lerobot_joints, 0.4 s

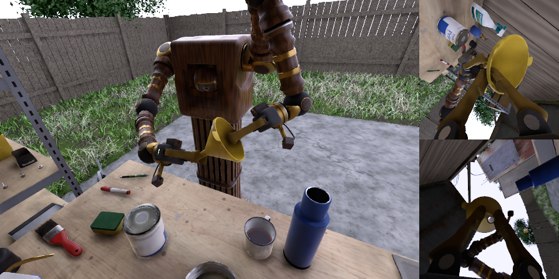R joints 55 -3 116 52 -17 -40 -156, 545 213 303, 10 96 26, -73 25 -64, 16. L joints 134 4 -33 128 -65 90 -24, 476 277 336, 76 -60 -26, 60 49 64, 1. Torso joints 594. Camera 867 434 590, -74 -43 -52, -47 88 -6
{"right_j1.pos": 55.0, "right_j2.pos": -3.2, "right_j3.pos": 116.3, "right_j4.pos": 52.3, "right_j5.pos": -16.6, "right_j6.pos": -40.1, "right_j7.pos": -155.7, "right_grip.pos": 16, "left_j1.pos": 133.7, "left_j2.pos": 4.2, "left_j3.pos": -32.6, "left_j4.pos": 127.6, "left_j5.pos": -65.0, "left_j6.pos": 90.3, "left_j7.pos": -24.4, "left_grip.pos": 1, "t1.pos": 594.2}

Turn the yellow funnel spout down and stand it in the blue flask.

{"right_j1.pos": 55.1, "right_j2.pos": -3.4, "right_j3.pos": 116.3, "right_j4.pos": 52.0, "right_j5.pos": -16.6, "right_j6.pos": -40.1, "right_j7.pos": -155.6, "right_grip.pos": 45, "left_j1.pos": 133.7, "left_j2.pos": 4.2, "left_j3.pos": -32.6, "left_j4.pos": 127.7, "left_j5.pos": -65.0, "left_j6.pos": 90.3, "left_j7.pos": -24.5, "left_grip.pos": 0, "t1.pos": 594.2}
